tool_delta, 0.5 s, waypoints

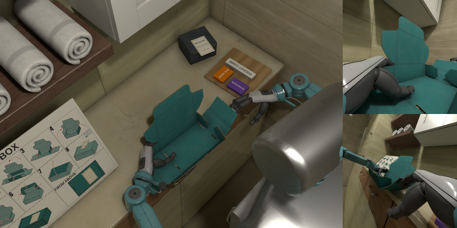R 210 1110 682, -55 73 -40, -82 -56 12, 71, tips 15 3 124, 21 90 126, 4 90 125. L -62 1135 577, 66 49 57, 42 39 -82, 45, tips 28 -18 124, 21 -78 125, 4 -78 126. Base. Camera 2010, -3 84 54, 100 4 0

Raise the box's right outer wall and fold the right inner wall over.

R512562511509500467501t500499500i501502499m500501500 L488508509500496502515t463515496i500502500m500500500 B500500500
